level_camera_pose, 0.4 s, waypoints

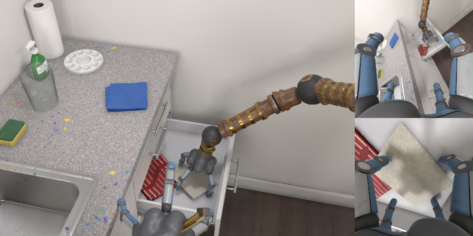R 65 1383 1043, -22 97 -1, 61 14 -78, 170, tips 0 -95 179, 95 0 179, 0 94 179, -95 0 179. L -36 818 525, 1 50 86, 99 10 -7, 195, tips 0 110 179, 110 0 179, 0 -110 179, -110 0 179. Camera 1418, -1 69 72, 100 1 0
R516846511478597499561514422170t500500500i500500500m500500500r500500500 L491705381501550586599510493195t500500500i500500500m500500500r500500500

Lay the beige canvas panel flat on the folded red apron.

R514846511475597499561515422170 L491705381501550586599511492195
